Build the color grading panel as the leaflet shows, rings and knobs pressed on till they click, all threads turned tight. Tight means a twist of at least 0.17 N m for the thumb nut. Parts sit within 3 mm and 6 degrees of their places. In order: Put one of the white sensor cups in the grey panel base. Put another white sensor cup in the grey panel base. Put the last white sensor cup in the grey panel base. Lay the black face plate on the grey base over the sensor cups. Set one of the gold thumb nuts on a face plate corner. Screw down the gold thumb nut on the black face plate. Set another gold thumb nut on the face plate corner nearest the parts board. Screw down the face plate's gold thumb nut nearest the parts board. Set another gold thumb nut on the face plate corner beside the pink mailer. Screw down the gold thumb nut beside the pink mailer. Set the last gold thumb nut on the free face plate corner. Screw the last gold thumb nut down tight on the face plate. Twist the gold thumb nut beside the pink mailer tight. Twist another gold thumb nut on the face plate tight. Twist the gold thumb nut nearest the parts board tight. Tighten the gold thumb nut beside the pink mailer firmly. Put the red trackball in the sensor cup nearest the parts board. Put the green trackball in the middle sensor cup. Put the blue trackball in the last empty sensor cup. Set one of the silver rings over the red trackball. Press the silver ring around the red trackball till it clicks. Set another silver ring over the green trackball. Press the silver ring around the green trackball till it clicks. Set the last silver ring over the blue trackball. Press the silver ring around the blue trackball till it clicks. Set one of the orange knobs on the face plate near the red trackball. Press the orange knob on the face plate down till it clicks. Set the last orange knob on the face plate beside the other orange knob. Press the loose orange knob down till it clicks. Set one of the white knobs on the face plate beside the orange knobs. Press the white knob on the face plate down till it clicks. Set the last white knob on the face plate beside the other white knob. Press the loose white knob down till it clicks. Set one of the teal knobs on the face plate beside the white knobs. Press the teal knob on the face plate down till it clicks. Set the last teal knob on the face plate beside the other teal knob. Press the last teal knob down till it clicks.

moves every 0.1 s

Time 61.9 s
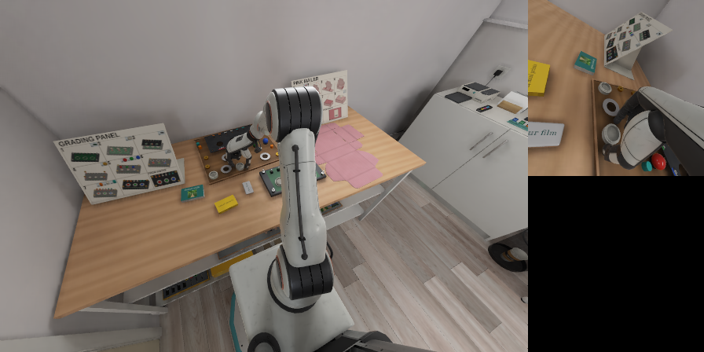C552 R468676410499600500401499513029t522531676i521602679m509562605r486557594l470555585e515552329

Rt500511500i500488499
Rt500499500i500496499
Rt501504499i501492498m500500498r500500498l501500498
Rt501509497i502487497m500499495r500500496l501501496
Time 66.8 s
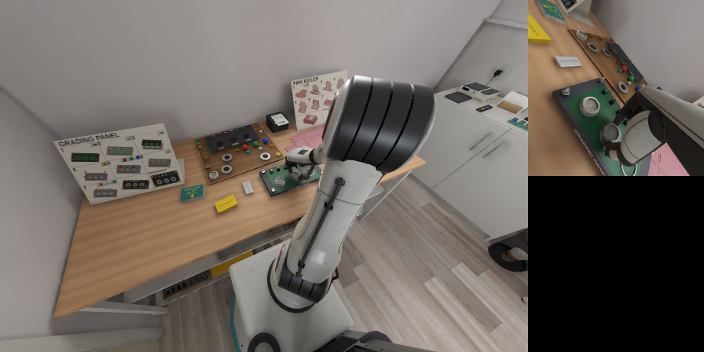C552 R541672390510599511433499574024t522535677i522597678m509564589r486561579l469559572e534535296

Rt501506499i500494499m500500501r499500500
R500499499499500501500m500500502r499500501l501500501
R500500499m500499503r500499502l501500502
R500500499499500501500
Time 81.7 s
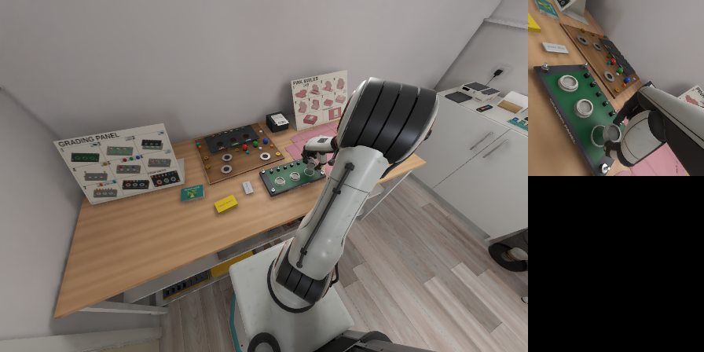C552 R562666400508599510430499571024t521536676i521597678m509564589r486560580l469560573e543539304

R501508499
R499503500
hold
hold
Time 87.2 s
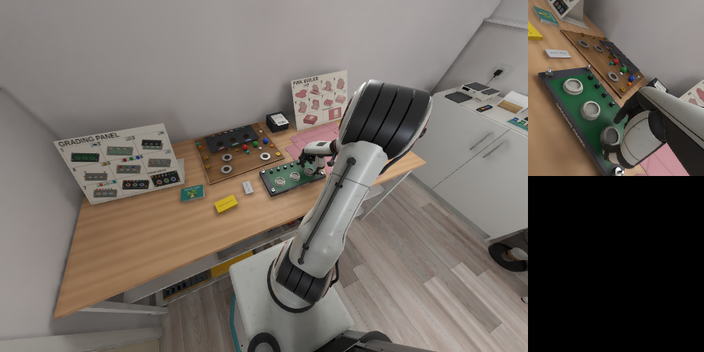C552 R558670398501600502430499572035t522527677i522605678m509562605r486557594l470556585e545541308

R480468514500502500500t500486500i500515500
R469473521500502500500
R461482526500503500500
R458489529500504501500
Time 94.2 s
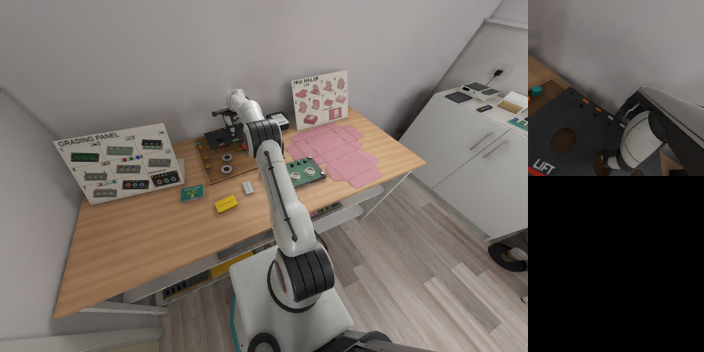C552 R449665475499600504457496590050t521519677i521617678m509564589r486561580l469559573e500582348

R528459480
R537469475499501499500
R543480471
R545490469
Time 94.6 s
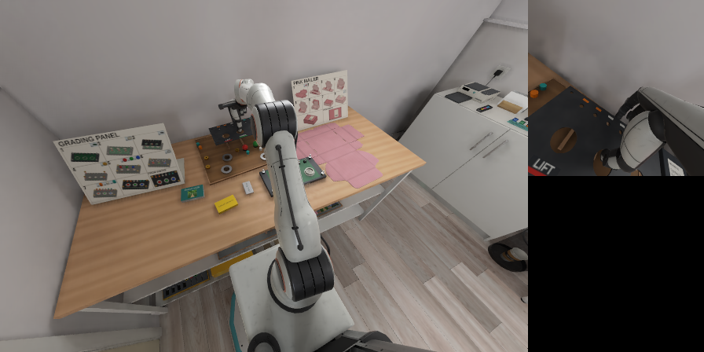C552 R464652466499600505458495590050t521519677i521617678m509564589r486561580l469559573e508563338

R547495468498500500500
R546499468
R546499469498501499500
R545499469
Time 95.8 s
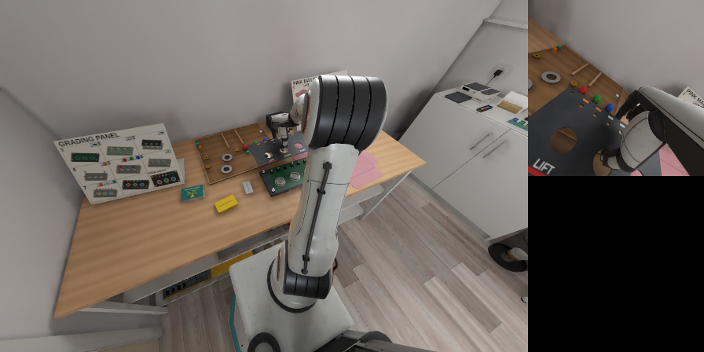C552 R523651426499600503461497592050t521519677i521617678m509564589r486561580l469559573e529538306

R544511469
R537518474
R528524481498501499500
R517523489
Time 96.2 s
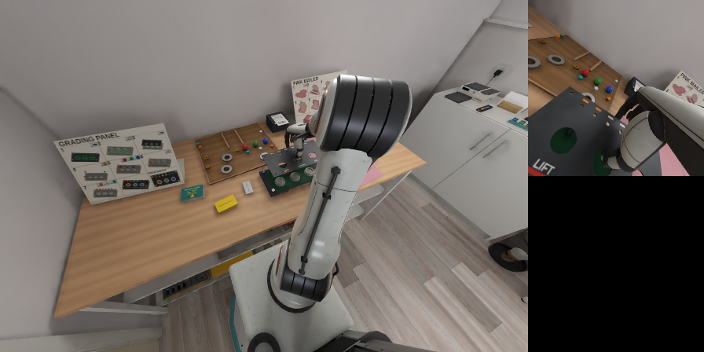C552 R539658415500600502461498592050t521519677i521617678m509564589r486561580l469559573e533537303

R507517494
R501508498
R500502499
hold
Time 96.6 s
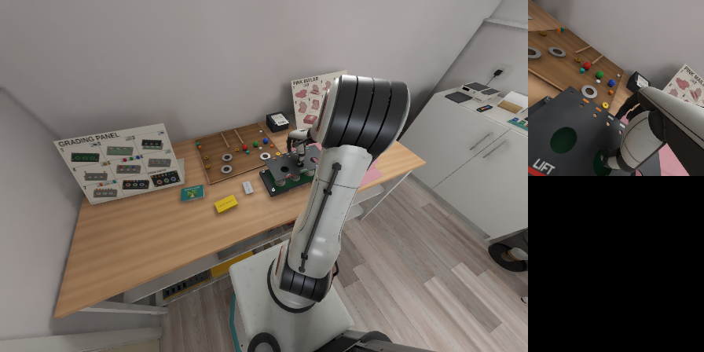C552 R541663414500600501462499592050t521519677i521617678m509564589r486561580l469559573e534538305

R500499499
hold
hold
hold
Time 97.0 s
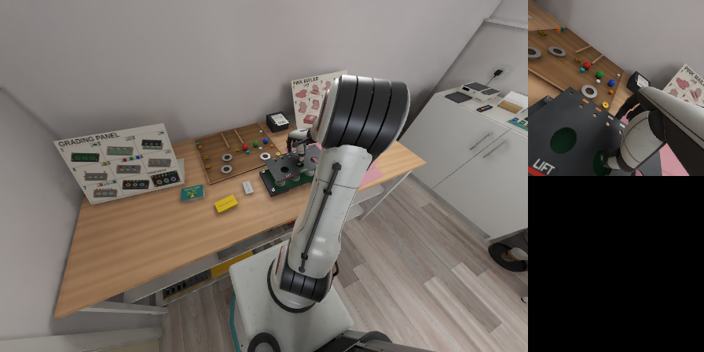C552 R541663414500600501462499592050t521519677i521617678m509564589r486561580l469559573e534538305

hold
hold
hold
hold
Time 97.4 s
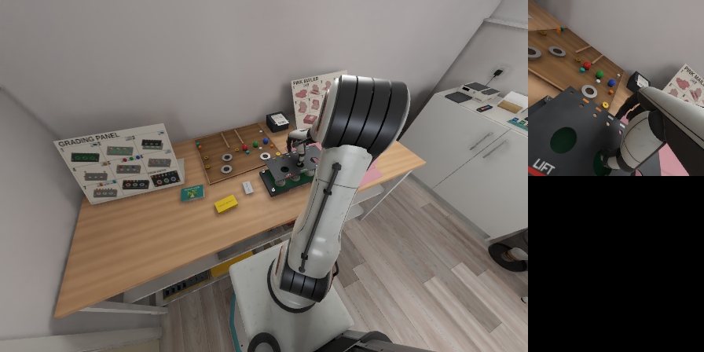C552 R541663414500600501462499592050t521519677i521617678m509564589r486561580l469559573e534538305

R498500495
R496501491
R493503487501500500500
R491504485
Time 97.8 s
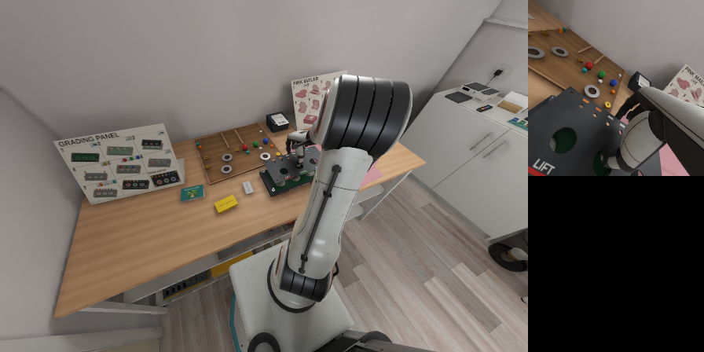C552 R539664411500600501462499592050t521519677i521617678m509564589r486561580l469559573e534537303

R490505483500500501500
R491504484500500501500
R494505488
R497505493
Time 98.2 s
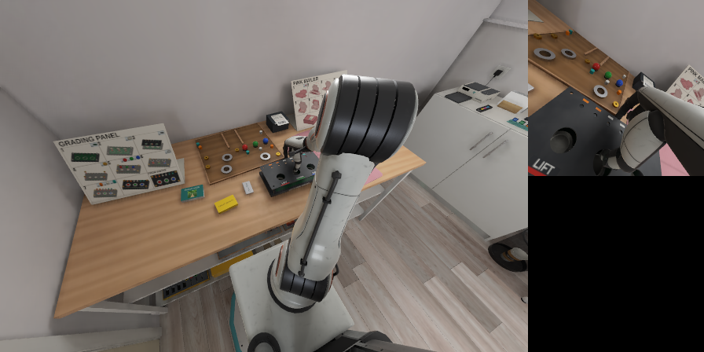C552 R535667405499600502462498592050t521519677i521617678m509564589r486561580l469559573e532536300

R499502497
hold
hold
hold
R500500499
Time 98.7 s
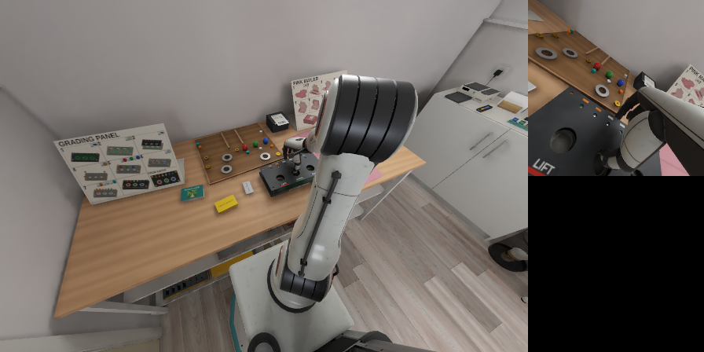C552 R535668404499600502462498592050t521519677i521617678m509564589r486561580l469559573e532536300

R500501499
R500502499
R500503500
R500503500
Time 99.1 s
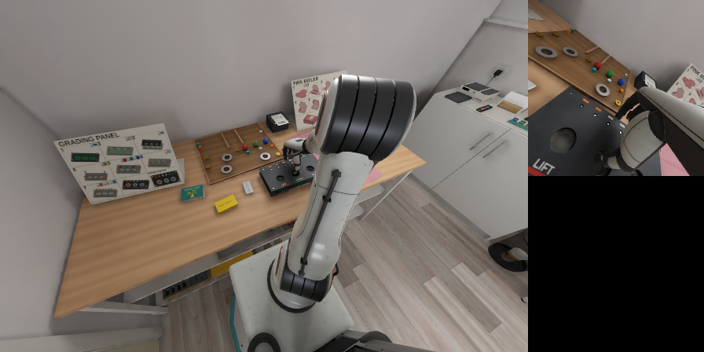C552 R535669404499600502462498592050t521519677i521617678m509564589r486561580l469559573e533536301

R500503499
hold
R500500499
hold
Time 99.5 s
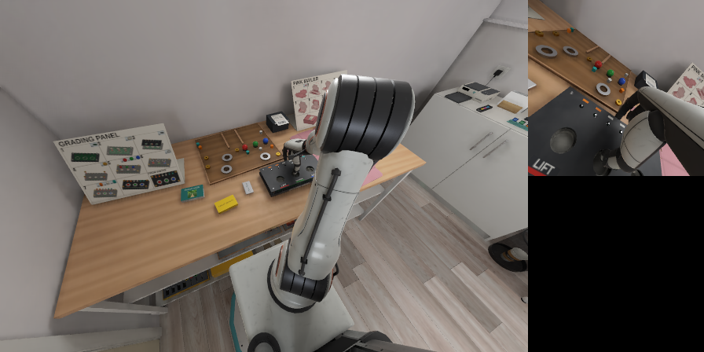C552 R535670404499600502462498592050t521519677i521617678m509564589r486561580l469559573e533536302

hold
R500500499501500500500t500508500i500492500
Rt499500500i500499500
Rt500499500i500501500
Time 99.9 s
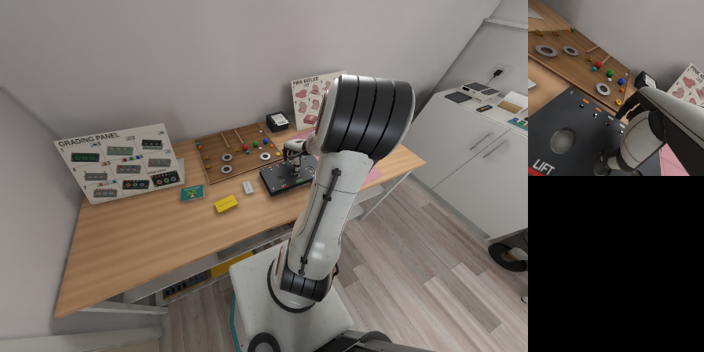C552 R535671404499600503462497592052t521517677i521617678m509564589r486561580l469559573e533536302

Rt500499500i500502500
Rt500498500i500502500
Ri500502500
Rt500498500i500501500m500500501r500500501l500500501
Rt500498500m500499507r500500504l500500504
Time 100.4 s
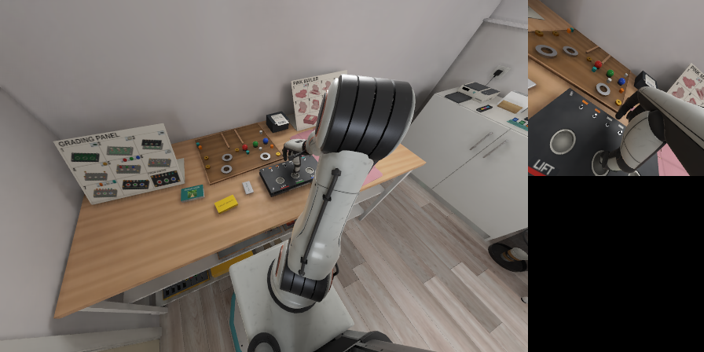C552 R535670404499600502462497592055t521515677i521620678m509564590r486561580l469559573e533536302

Rm500499508r500499506l501497507
Rm500500508r500497509l501498504
R500496499m500500508r500498505l501497505
R500491499m500499507r500500503l501498504
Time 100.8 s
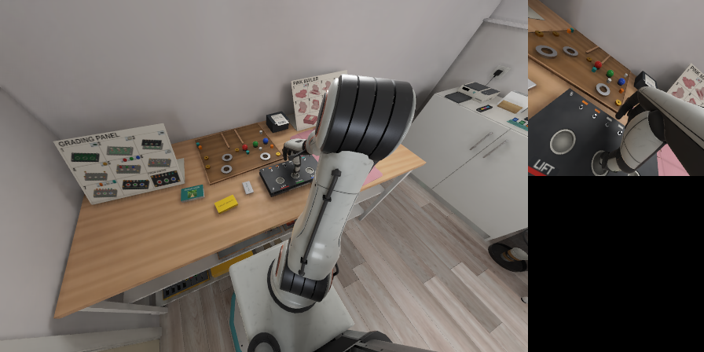C552 R535670404499600502462497592056t521514677i521620678m509563602r486558589l469556581e533536301

R500488499m500499505r500500503l501498504
R500487500l501500503
R500490500r500499502
R500495499r500499502l500501501
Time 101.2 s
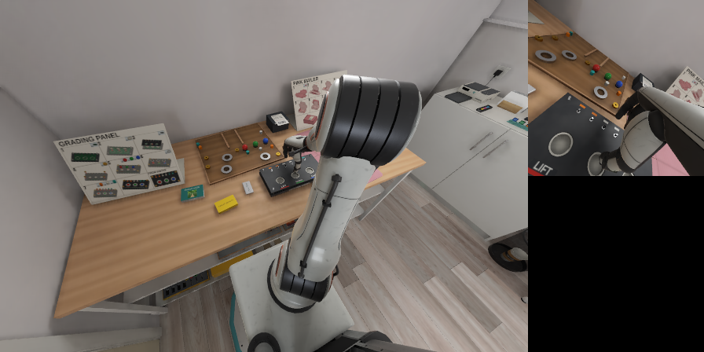C552 R535665404499600503462497592056t521514677i521620678m509562605r486558592l470555584e532535298

R500498499
hold
hold
hold
R500500498501500501500
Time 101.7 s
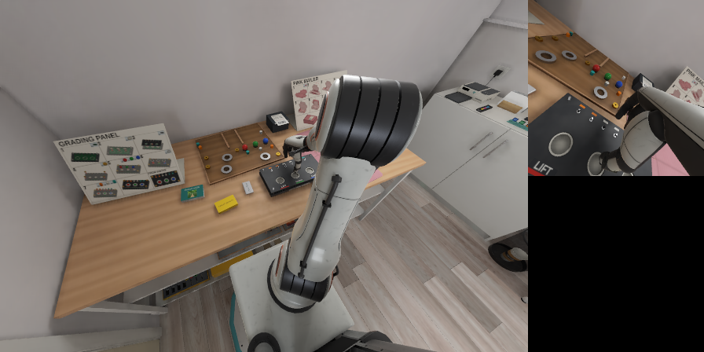C552 R535665404499600503462497592056t521514677i521620678m509562605r486557593l470556585e532535298

R500500497503500502500
R501501495507500503500
R502501494509501504500
R502503493507501503500i500499500
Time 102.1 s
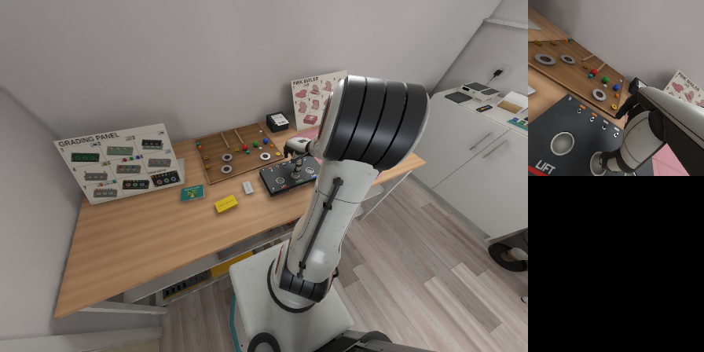C552 R536665402495599512463486592056t521514677i521620678m509562605r486557593l470556585e532535296

R500505495
R496507498501500501500
R493508500
R492505498
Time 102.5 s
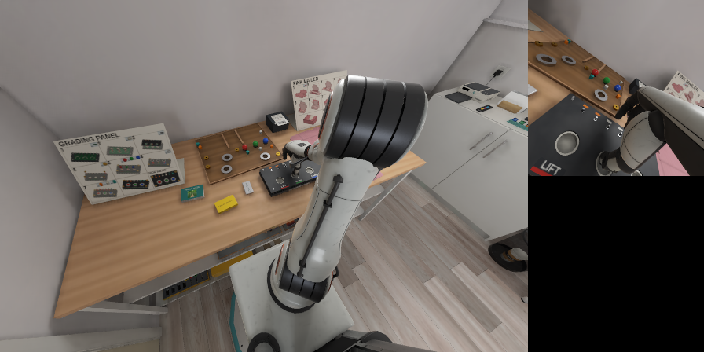C552 R534669402493599514463484592055t521514677i521619678m509562605r486557593l470556585e533535297

R494501496
R498499494
R502499492
R505499493t502499500
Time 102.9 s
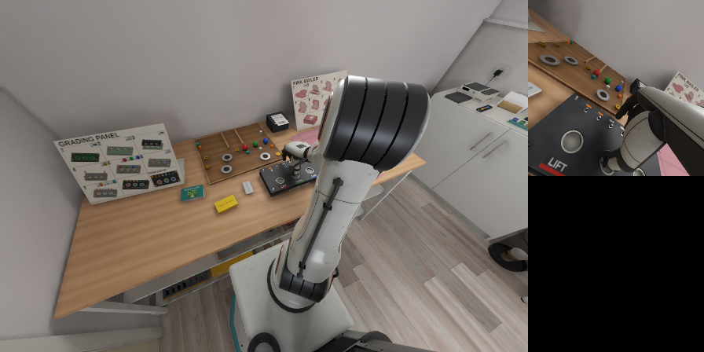C552 R533668399494599514463484591052t520517677i521619678m509562605r486557593l470556585e532535296

R507500494
R508500496t502496500
R509500498t502494500
R508500500
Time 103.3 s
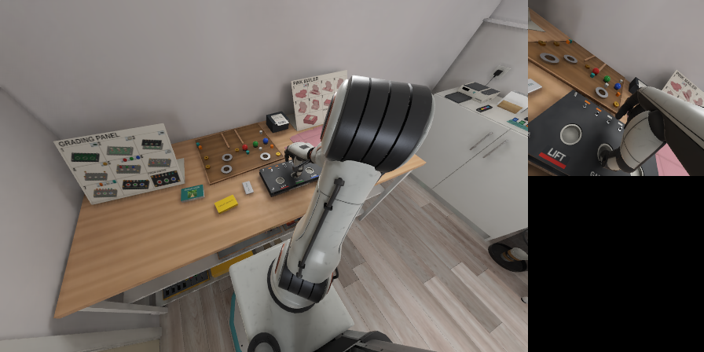C552 R537668399493599514463484591053t522516677i521619678m509562605r486557593l470556585e533535295

R508500502t501494499
R507500505t500494499
R506500507
R503500508t497495500
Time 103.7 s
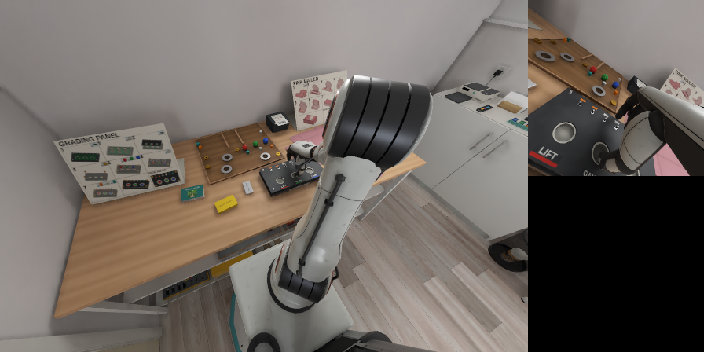C552 R539669401493599514463485592056t525513676i521619678m509562605r486557593l470556585e535535298

R501500508t496496500
R499500508
R497499508t494500500
R495499507t494501500
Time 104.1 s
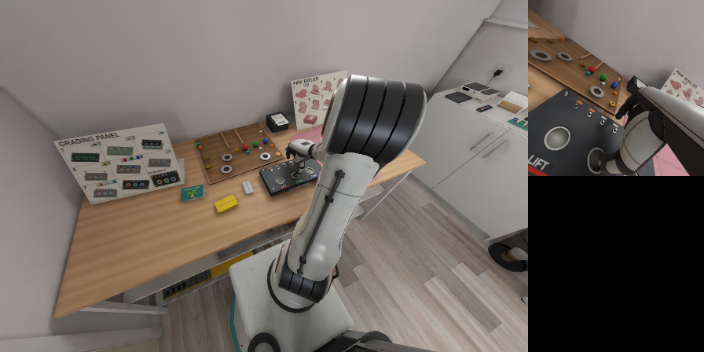C552 R538669404493599514463485592060t522510676i521619678m509562605r486557593l470556585e535536300

R493499505t496502501
R492499503t497503501
R491499500t498504500
R492499498t500505500
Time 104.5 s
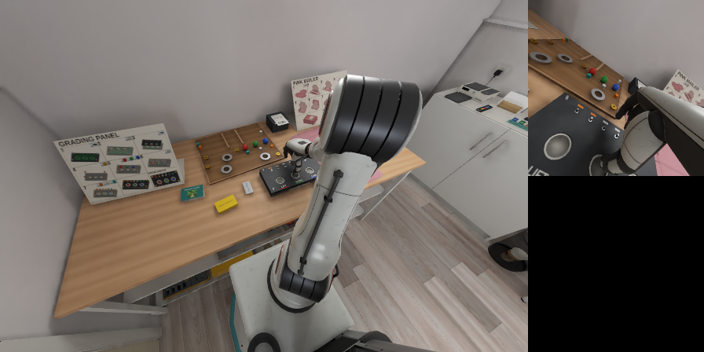C552 R535669405494599514463485592058t518511677i521619678m509562605r486557593l470556585e534536300

R493499496t501505500
R496498493t502504500
R500496491t502503500
R503493493500500500500t502501500
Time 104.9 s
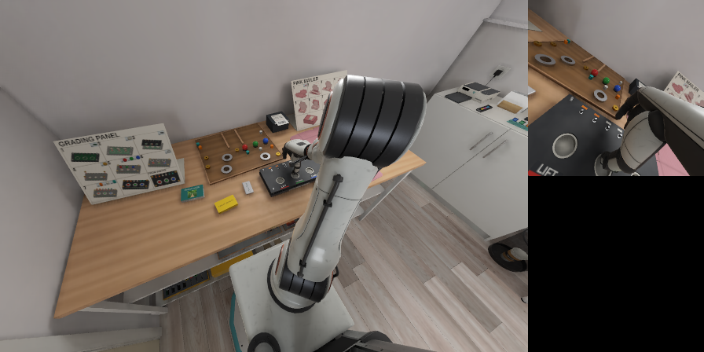C552 R534668402494599514463484592054t520515677i521619678m509562605r486557593l470556585e533535298

R505490497t502499500
R505489499
R504490498
R502493499
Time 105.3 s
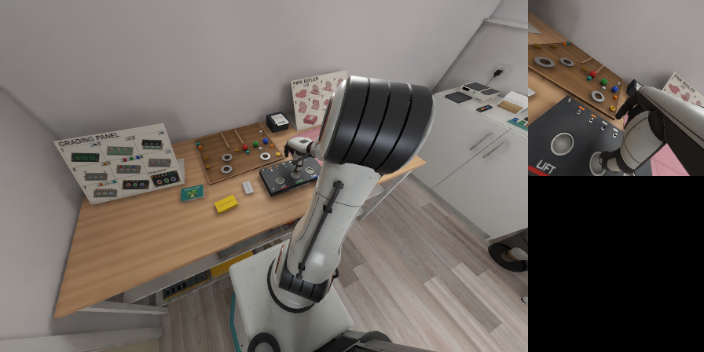C552 R536663402494599514463484592055t521514677i521619678m509562605r486557593l470556585e532534294

hold
hold
R500500499
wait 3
R500503499
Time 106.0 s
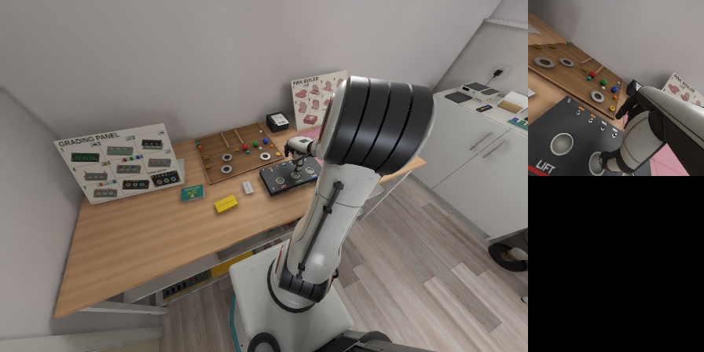C552 R536663402494599514463485592055t521514677i521619678m509562605r486557593l470556585e532534294

R500506498
R499508498
R498507498
R496508499
